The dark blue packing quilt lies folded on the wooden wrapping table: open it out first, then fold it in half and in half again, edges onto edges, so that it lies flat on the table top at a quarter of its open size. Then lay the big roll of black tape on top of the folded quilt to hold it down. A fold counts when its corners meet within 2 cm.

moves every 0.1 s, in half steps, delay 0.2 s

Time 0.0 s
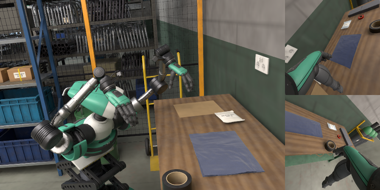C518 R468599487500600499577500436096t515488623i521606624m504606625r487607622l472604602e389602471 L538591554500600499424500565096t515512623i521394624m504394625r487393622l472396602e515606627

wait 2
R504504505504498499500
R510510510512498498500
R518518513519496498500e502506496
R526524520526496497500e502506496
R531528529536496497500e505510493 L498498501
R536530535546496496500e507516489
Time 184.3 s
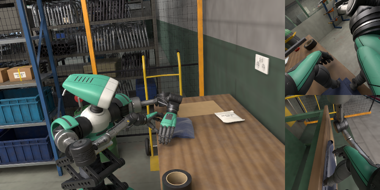C518 R511650563574567499527471592095t512492623i521602625m504602625r487603622l473598605e421627472 L511650531483599496537510592072t513497624i521410625m504410625r487409621l473410609e524634633

Rt510503501 L487504500
Rt511503501 L488504502t503498501
L491504502t504498501
hold
Rt512502501 Lt505499500
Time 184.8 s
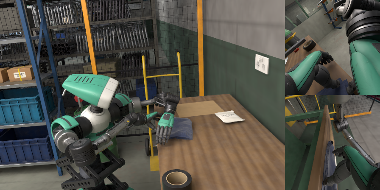C518 R511650563574567499527471592094t513493624i521602625m504602625r487603622l473598605e421627472 L507650532483599496537510592071t512496624i521410625m504410625r487409621l473410609e523634633

Rt512502500 Lt505499500
R503506500t512502501i500499500m500499500r500499500 Lt505499500
R503498500503500500500t512502501 Lt505499500
R500490500500500500500t512502501
R489490499496496501500e490476498
R476492499493492501500e482472494 Le498496507
R465498495493490501500t502501500e473476488 Lt501500501
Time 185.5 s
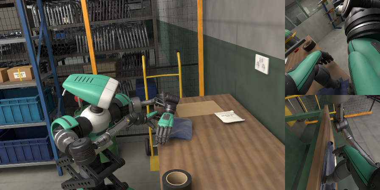C518 R511648563574567498528472592092t520494625i521601625m504602625r487602622l473599605e421625472 L507651532483598496537510592071t516496624i521410625m504410625r487409621l473409609e523634633

R463502489492490499500t495499500
R472508487492490499500t491498500 Lt500500501
R482510491493492501500t491497500
R493508495 Lt499500500
hold
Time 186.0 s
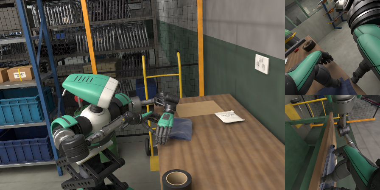C518 R503648561574567499519479596092t521494625i521601625m504602625r487602622l473599605e415619470 L507650532483598496537510592071t517496625i521410625m504410625r487409621l473409609e523633634

Lt499501499
Lt498501499
Rt499499500i500501500m500501500r500501500
R506498498 Lt498501500
R513496494 L500504500498500501500t497501500
R515500496502498499500
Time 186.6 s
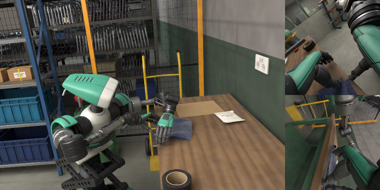C518 R502650560574567499518481597094t515492624i521602625m504602625r487602622l473599605e414619469 L507650532483598496537510592071t517496624i521410625m504410625r487409621l473409609e523633634

R510506497
R504508499500500500500
R502508499 Lt497501500
R500506500
R500506500
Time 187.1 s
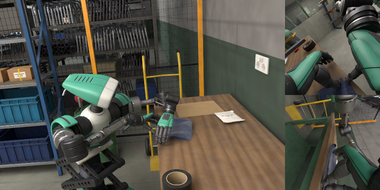C518 R505650560574567500517480597096t515492624i521602625m504602625r487603622l473599605e415620470 L507650532483598496537510592072t516496624i521410625m504410625r487409621l473409609e523633634

Rt501500500 Lt497501500
R500506500t502500500
Rt504500500
hold
R503502500t506500501
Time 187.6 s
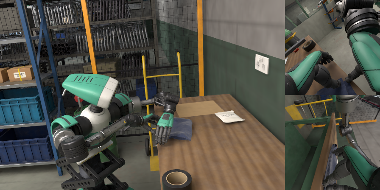C518 R505651560574567500517481597096t512492624i521602625m504602625r487603622l473599605e415620470 L507650532483598496537510592072t515497624i521410625m504410625r487409621l473409609e523633634

hold
Rt507500501 Lm500499500r500499500l500498499
R502504499 L503504500
R502506499 L503502500
R506506498t507500501 Ll499497499
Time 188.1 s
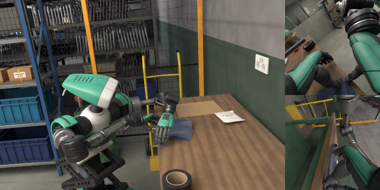C518 R505651560574567500517481597096t513491624i521602625m504602625r487603622l472599605e415620470 L507650532483598496537510592072t515497624i521410625m504410625r487409621l473409609e523633634

R510506497t508500501 Lt498501500
R512506496
R512506496t509501501
R512506496 Lt500501500
R512506496
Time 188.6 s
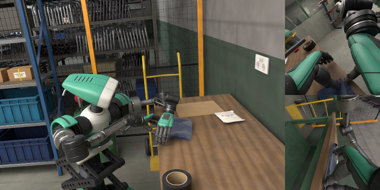C518 R506651559574567499517482597096t513491624i521602625m504602625r487603622l472600605e415620470 L507650532483598496537511592073t513497624i521410625m504409625r487408621l473409608e523633634

R513508494t508501501
R515508496t508501501 Lt502501500
hold
Rt508502501 Lt503500501
Rt508503501 Lt504499501
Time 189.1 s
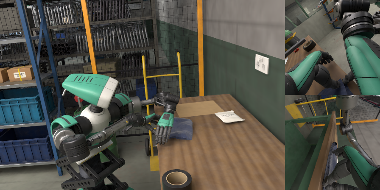C518 R508651559574567499518482597096t515490624i521602625m504602625r487603622l472600605e416620471 L507650532483598496537511592074t512499624i521410625m504409625r487408621l473409608e523633634

hold
Lt505500500i500498500m500498500r500498500l500497499
Rt507503501 L502498499500500503500
Rt507504501 L502494496t505501500i500498500
L502488493
L504486492t499500500
L502490490
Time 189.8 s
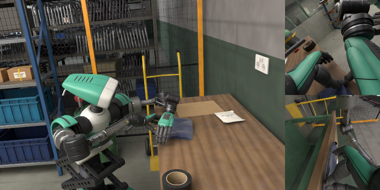C518 R509651558574567499518482597096t514491624i521602625m504602625r487603622l472600605e416620471 L507650531482598496538511592076t517499625i521408626m504407625r487407622l473406607e523633633

Rt509503501 L500494490t498500500
hold
Lt499500500
L502500499
hold
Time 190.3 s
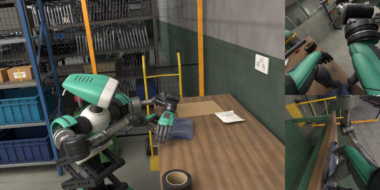C518 R509651558574567499518482597096t514491624i521602625m504602625r487603622l472600605e416620471 L507647529482598496537511592077t516499625i521408626m504407625r487407621l473406607e524632631

R502506499t510503501
R502498499501500502500
R500490500t505506502i500499500m500498500r500497500l500497501
R494488505500498500500t500510501i500493500m500492500r500492500l500493503
R486490508t497512500i500489500m500488500r500488500l500490504
R486492514499500496500t496508499i500489500m500488500r500488500
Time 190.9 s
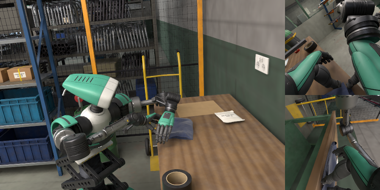C518 R509650558574567499518483597091t519495625i521601626m504601625r487601622l473597606e416619471 L507648529482598495537511592077t515499625i521408626m504407625r487407621l473406607e524632630

R489498519t498506499i501491500m500495500r500495500e507496505
R495502519497500497500t499502500i501496500m500495500r500496500
R501504517t500499500i500501500m500499500
R503502510499500498500t500506500i500499500m500497500
R504504505t500500499
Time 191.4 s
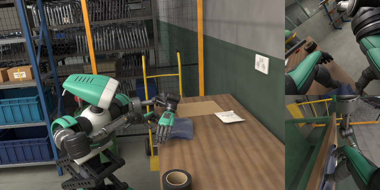C518 R506649562575566498517484597067t515506625i521587626m504589625r487589622l473587610e417617472 L507648529482598496537511592077t515499625i521408626m504407625r487407621l473406607e524633630

R503504500t500504500
R500504497t501512499i500492499m500495499
R501504494t500499500i500500499m501500500l499504499
R501504494i500501500m500501500
hold
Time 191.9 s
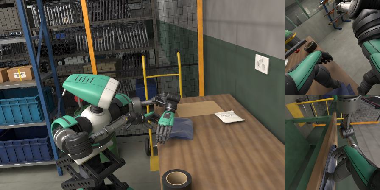C518 R507650563576565497517484597054t516514624i521583625m504584625r487587622l473587610e419618472 L507647529482598495537511592077t515499625i521408626m504407625r487407621l473406607e524633630

R499500498m500501500l500501500
Rl500499500
hold
R501498502 L498500501
R504496505 L489502512502498499500
R508494509500500497500 L479504522
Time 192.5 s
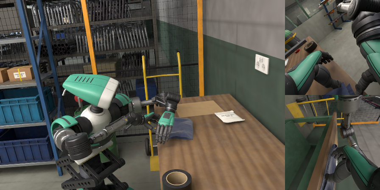C518 R507650562576565497517484597064t515507624i521586626m504586625r487587622l473589609e418619472 L507647529482598495537511592077t515499625i521408626m504407625r487407621l473406607e524633630

R512496508 L476506524
R515500503 L478512520
R518502501 L486516511
R518502501 L494518505e496498511
R517500499 L498518501
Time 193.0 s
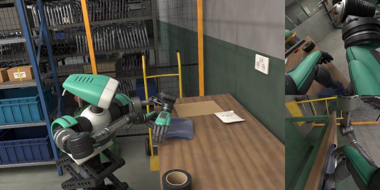C518 R510650564577564497517484597064t515507624i521586626m504586625r487587622l472589609e420619473 L503649534483598496537510593077t515499625i521408626m504407625r487407621l473406607e523633635

R514498499 L498514501
L500514500
R504502499
Lt501500500
L501514502
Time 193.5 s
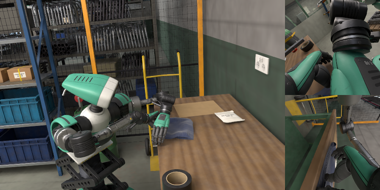C518 R514650564577564497517484597064t515507624i521586626m504586625r487587622l472589609e422618475 L502652534483599496537510593077t514499624i521408626m504407625r487407621l473406607e522633636

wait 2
R503502500
R506506501
R506508501
R503508500
R498504501500502500500
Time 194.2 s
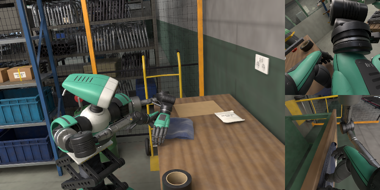C518 R514650564577564497517484597064t515507624i521586626m504586625r487587622l472589609e423619475 L502652534483599497537509593077t515499624i521408626m504407625r487407621l473406607e523633636

R494502502
R491502505
R491500505t502500500
R495500504t503500500
hold
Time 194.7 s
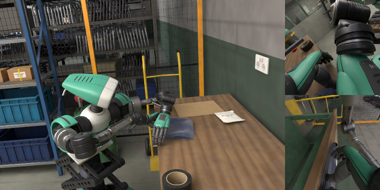C518 R513651564577564497517484597064t513507624i521586626m504586625r487587622l472589609e423620475 L502652534483599497537509593077t515499624i521408626m504407625r487407621l473406607e523633636

Rt504500500
Lt499500500
hold
R502504499498498501500
R502506499t504501501
R498504501
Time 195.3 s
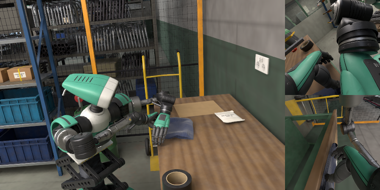C518 R512651565577564497517484597064t514507624i521586626m504586625r487587622l472589609e423620475 L502652534483599497537509593077t515499624i521408626m504407625r487407621l473406607e523633636

R495504504t505500501
R494504505
R492504506
R491502505t507501500
R493502503
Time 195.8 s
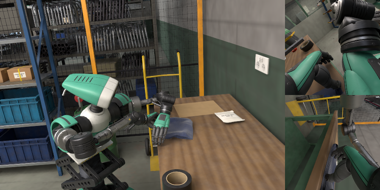C518 R511652565577564497516485598064t513507625i521586626m504586625r487587622l472589609e423620475 L502652534483599497537509593077t515499624i521408626m504407625r487407621l473406607e523633636

R497504503t508501500
Lt499500501
Rt508501500
hold
Rt508501500
R499504506t508501500 Lt498499500
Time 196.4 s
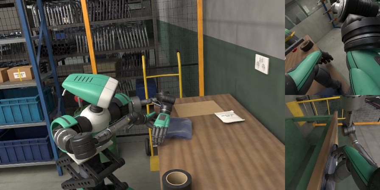C518 R510652566577564497516485598064t514507624i521586626m504586625r487587622l472589609e423620475 L502652534483599497537509593077t516500625i521408626m504407625r487407621l473406607e523633636

R499504508504500502500t509501500
R499504511
R499504511 Lt497499499
R500506513
R502506512
